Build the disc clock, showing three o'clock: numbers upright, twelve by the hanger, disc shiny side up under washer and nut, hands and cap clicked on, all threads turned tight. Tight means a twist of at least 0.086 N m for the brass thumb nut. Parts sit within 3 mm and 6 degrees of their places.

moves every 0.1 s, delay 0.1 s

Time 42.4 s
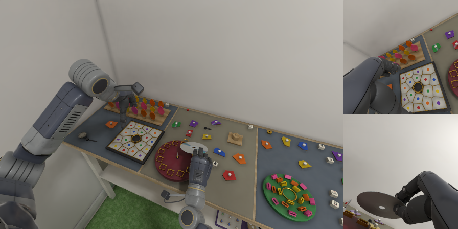C541 R524640349521535591512406533000t515540624i524550626m506552625r490543556l478542551e556638232 L460598362500600500486500401096t515512623i521394624m504394625r487393622l472396602e402595302

R475504498502501500500
R475503498502501500500
R477504498502500501500
R480505498
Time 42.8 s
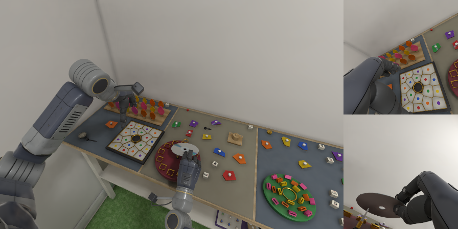C541 R514640346521532592513405530000t515540624i524550626m506552625r490543556l478542551e544638230 L460598362500600500486500401096t515512623i521394624m504394625r487393622l472396602e402595302

R484505499
R488505500
R492505501
R495504501
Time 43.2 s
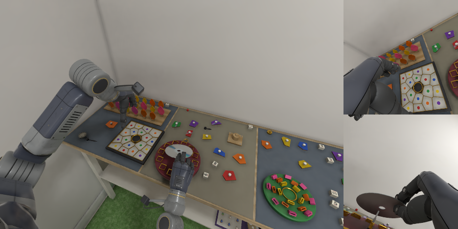C541 R509641345521532593514405529000t515540624i524550626m506552625r490543556l478542551e538637229 L460598362500600500486500401096t515512623i521394624m504394625r487393622l472396602e402595302

R497504502
hold
hold
hold
R498502502500501500500
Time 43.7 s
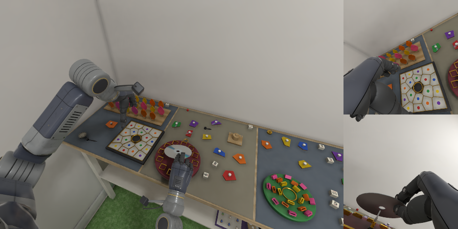C541 R508642345521532593514405529000t515540624i524550626m506552625r490543556l478542551e538637229 L460598362500600500486500401096t515512623i521394624m504394625r487393622l472396602e402595302

R498503502
hold
R498505503501500500500
R498508502
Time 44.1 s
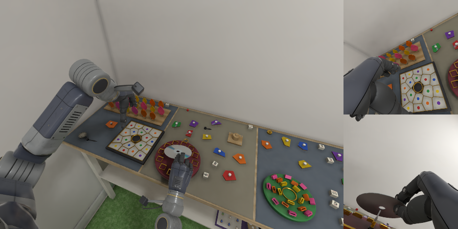C541 R508642345521531593514405529000t515540624i524550626m506552625r490543556l478542551e537637229 L460598362500600500486500401096t515512623i521394624m504394625r487393622l472396602e402595302

R498510502
R498512502
R499512502
R499512502498501500500
